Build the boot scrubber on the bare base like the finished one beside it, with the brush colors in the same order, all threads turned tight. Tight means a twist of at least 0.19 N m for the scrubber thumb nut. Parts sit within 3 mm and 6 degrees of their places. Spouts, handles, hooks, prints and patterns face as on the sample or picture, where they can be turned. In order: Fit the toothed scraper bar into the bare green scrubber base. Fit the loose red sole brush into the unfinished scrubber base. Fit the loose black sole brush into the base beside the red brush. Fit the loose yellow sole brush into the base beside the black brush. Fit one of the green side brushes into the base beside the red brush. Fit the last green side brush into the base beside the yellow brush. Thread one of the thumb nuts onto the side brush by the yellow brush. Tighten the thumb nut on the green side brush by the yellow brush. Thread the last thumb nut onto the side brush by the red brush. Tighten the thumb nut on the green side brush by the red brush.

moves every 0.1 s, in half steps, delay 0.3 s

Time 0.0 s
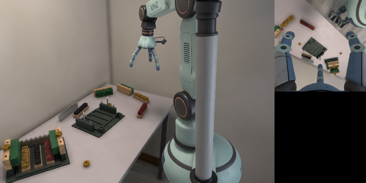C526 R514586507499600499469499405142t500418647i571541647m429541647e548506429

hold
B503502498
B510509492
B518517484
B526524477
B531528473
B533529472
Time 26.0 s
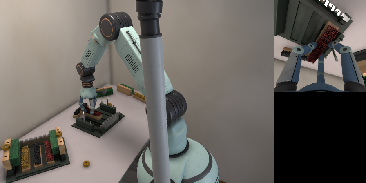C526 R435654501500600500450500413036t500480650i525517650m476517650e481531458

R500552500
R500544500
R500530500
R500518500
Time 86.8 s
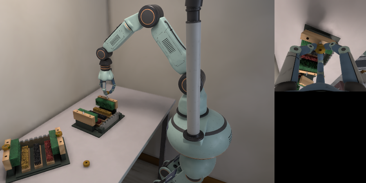C526 R455643535500600500579499439022t500482645i516510645m484510645e518526509

hold
R500500500
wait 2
R500502500
R500506500
R502510499499500503500m533477472
R502512499
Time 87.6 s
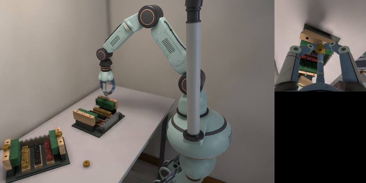C526 R455643535500600499580499439022t500481645i516510645m484510645e518526509

R500514500500500500500
R500516500
R498516501
R500514500500506500500
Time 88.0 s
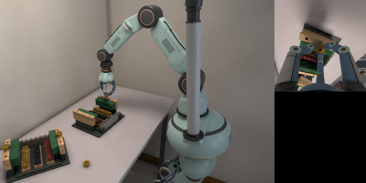C526 R455646535499600499580500439022t500481645i516510645m484510645e517527509

R500508500500546500500
R501504502500588500500
R501504502500608500500
R500504500500612500500
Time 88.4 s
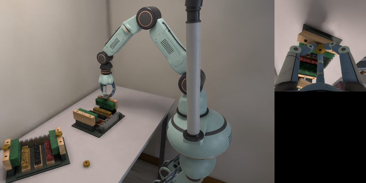C526 R455649535500600499579500438021t500482645i516510645m484510645e516528510

R500504500497612499500
R501504502497612499500
R501504502500614500500
R500504500500610500500
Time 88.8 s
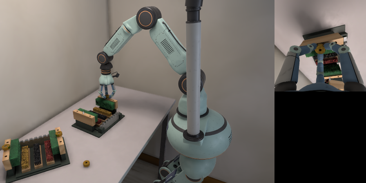C526 R455649535499600500517500402021t500481645i516510645m484510645e516528510

R500504500500612500500
R501504502499614498500
R501504502498614501500
R500504500498610501500i466476469m532476472
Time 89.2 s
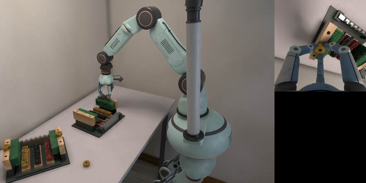C526 R455649535499600500439499421021t500481645i516510645m484510645e516528510

R500504500500612500500
R500504500500612500500
R500504500500612500500
R501504502498612501500
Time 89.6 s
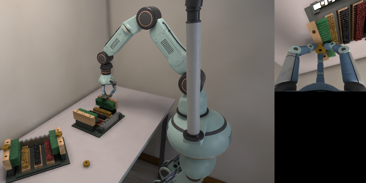C526 R455649535499600499400499492021t500481645i516510645m484510645e516528510

R500504500498610501500t500531480i467476470
R500504500500612500500
R500504500500610500500
R500504500500612500500
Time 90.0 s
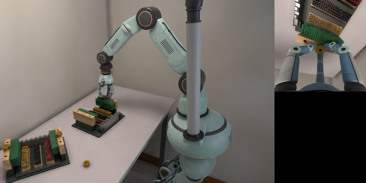C526 R455649535499600499427500569022t500481645i516510645m484509645e516528510

R500504500500614500500
R500504500500610500500
R500504500500612500500
R500504500500612500500
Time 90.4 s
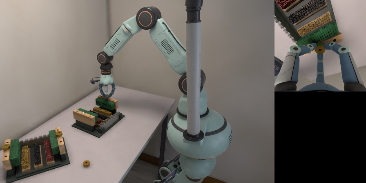C526 R455649535500600499513501599022t500481645i516510645m484509645e516528510

R500504500500612500500
R498504501500612500500
R498504501500610500500
R498504501500604500500
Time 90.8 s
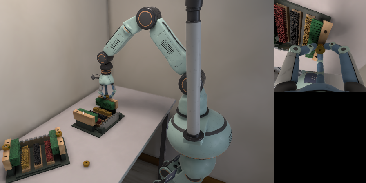C526 R455649535499600499576501565022t500481645i516510645m484509645e516528510

R498504501500568500500
hold
Ri467475470m532477473
hold
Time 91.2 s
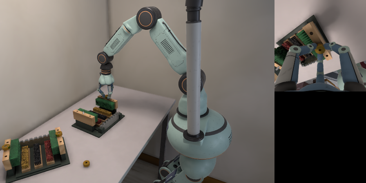C526 R455649535499600499599501484022t500481645i516510645m484509645e516528510

hold
Rt500517492i481486488m518487489
R498504501500496500500t500501500i499500500m501500500
R498504501500488500500t500498500i502501500m498501500
R498504501499474498500t500496500i503501500m497502500
R500504500499442498500t500494500i505501500m496502500
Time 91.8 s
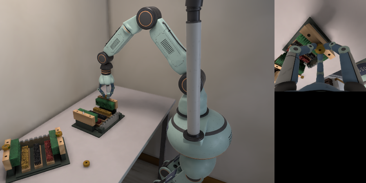C526 R455649535499600499598501480022t500481645i516510645m484510645e516528510

R500504500500410500500t500493501i507502501m495503501
R500500500501394502500t500496501
R500500500501390502500i503501501
R500500500500388500500t500499500
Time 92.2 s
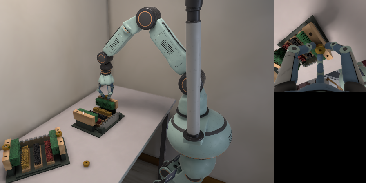C526 R455649535500600499599500513032t500475646i521512645m479512646e515528510

R500500500500390500500
R500500500500390500500
R500500500500390500500
R500500500500390500500
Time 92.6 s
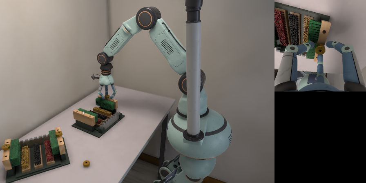C526 R455649535500600499566501575039t500472646i525514646m476514646e515528510

R500500500500390500500
R500500500500390500500
R500500500500390500500
R500500500500390500500
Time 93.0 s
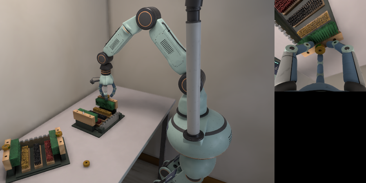C526 R455649535500600499480501598040t500472646i525514646m476514646e515528510

R500500500500392500500
R500500500500392500500
R500500500500390500500
R500500500500390500500
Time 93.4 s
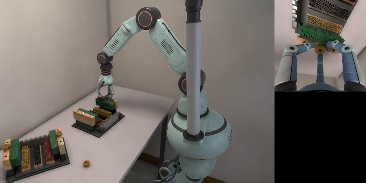C526 R455649535500600499414500551040t500472646i525514646m476514646e515528510

R500500500500392500500
R500500500500390500500
R500500500501390502500
R500500500501394502500
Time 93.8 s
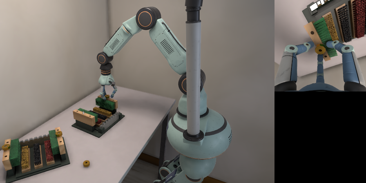C526 R455649535500600499402500482040t500472646i525514646m476514646e515528510

R500500500500392500500
R500500500500392500500
R500500500500392500500
R500500500502392499500
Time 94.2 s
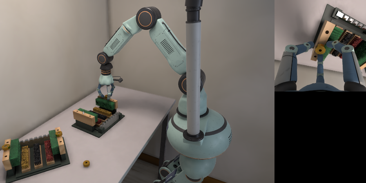C526 R455649535499600499456499410040t500472646i525514646m476514646e515528510

R500500500501390502500
R500500500500392500500
R500500500500398500500
R500500500500436500500
